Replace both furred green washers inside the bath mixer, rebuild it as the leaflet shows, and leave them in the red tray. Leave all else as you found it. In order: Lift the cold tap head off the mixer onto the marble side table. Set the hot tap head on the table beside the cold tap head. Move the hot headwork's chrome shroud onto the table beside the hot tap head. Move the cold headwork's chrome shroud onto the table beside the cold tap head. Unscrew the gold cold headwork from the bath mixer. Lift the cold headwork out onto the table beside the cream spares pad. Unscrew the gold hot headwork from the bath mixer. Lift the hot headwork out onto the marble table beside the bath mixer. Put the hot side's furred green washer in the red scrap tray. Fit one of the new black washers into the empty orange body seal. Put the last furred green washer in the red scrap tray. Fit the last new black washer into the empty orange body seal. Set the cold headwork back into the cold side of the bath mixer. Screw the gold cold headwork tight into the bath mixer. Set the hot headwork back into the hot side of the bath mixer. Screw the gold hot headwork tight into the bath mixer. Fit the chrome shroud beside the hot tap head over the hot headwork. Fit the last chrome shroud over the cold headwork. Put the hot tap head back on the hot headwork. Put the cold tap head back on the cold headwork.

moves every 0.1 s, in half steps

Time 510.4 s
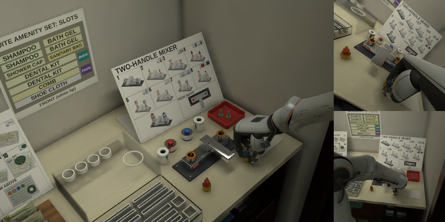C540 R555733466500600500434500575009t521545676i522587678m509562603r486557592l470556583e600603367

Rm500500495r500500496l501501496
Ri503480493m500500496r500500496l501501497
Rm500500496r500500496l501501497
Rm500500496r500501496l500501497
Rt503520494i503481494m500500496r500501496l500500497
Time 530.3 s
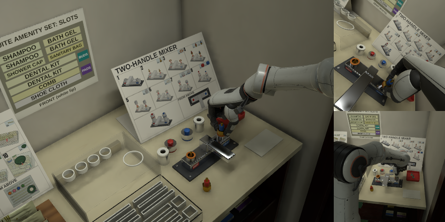C540 R536719486500600499433500574009t521545676i523587678m509564590r486560580l469559572e594606380

R502500498502538498500
R502498496502534498500
R502498496502530498500
R500500496502530498500
R500500496500530498500
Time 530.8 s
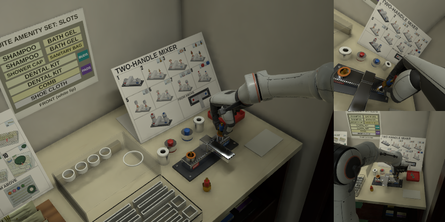C540 R535719485500600500456500590009t520545676i523587678m509564589r486561579l469559572e594605377

R500498496500530498500
R500500498500528498500
R500500498500530498500
R500500496500536498500
R500500496500542498500t505518495
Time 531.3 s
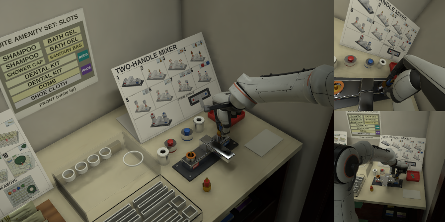C540 R535719485499600499485500599009t520546676i523587678m509564589r486561579l469559572e593605376

R500500498500544498500
R500500498502544498500
R500498498502548498500
R500500498500566498500
R498500498498584496500
